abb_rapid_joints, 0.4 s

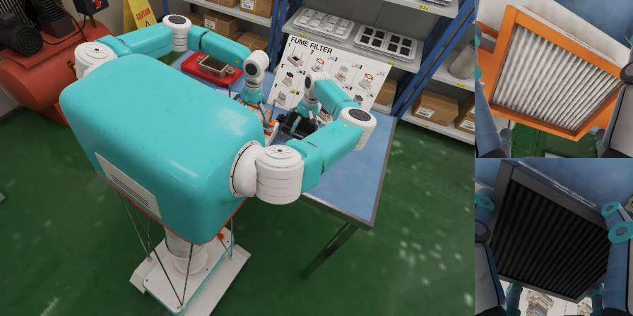R joints 74 32 -76 65 83 -78 -34, 558 -166 52, 0 0 -100, 17 99 1, 126, tips 0 -74 121, 62 0 126, 0 72 122, -62 0 126. L joints 83 23 -77 90 -96 85 74, 418 7 117, 0 0 -100, 99 -16 0, 126, tips 0 85 116, 85 0 115, 0 -84 116, -85 0 115. Torso joints 458. Base. Camera -269 -366 836, 53 31 -79, 58 -81 6
T_ROB_R: MoveAbsJ [74.3,32.3,-76.0,64.7,83.0,-78.4,-33.5], vmax, fine, tool0;
T_ROB_R: g_MoveTo 126.1;
T_ROB_R: Set_thumb [0.0,-74.4,121.4];
T_ROB_R: Set_index [61.8,0.0,125.7];
T_ROB_R: Set_middle [0.0,72.4,122.3];
T_ROB_R: Set_ring [-61.6,0.0,125.7];
T_ROB_L: MoveAbsJ [82.9,22.8,-76.5,90.5,-96.0,85.4,74.3], vmax, fine, tool0;
T_ROB_L: g_MoveTo 126.1;
T_ROB_L: Set_thumb [0.0,84.7,115.7];
T_ROB_L: Set_index [85.3,0.0,115.5];
T_ROB_L: Set_middle [0.0,-84.5,115.8];
T_ROB_L: Set_ring [-85.0,0.0,115.2];
Set_torso [458.1];
Set_base [0.0,0.0,0.0];

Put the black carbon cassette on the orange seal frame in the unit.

T_ROB_R: MoveAbsJ [77.6,34.6,-76.1,67.6,85.8,-80.7,-32.3], vmax, fine, tool0;
T_ROB_R: g_MoveTo 118.8;
T_ROB_R: Set_thumb [0.0,-58.2,126.0];
T_ROB_R: Set_index [37.4,0.0,127.9];
T_ROB_R: Set_middle [0.0,45.7,127.9];
T_ROB_R: Set_ring [-37.5,0.0,127.9];
T_ROB_L: MoveAbsJ [83.2,23.0,-76.3,90.6,-95.8,85.6,74.3], vmax, fine, tool0;
T_ROB_L: Set_thumb [0.0,84.6,115.7];
T_ROB_L: Set_index [85.2,0.0,115.6];
T_ROB_L: Set_middle [0.0,-84.6,115.7];
T_ROB_L: Set_ring [-85.3,0.0,115.0];
Set_torso [455.4];
Set_base [0.2,0.0,0.0];
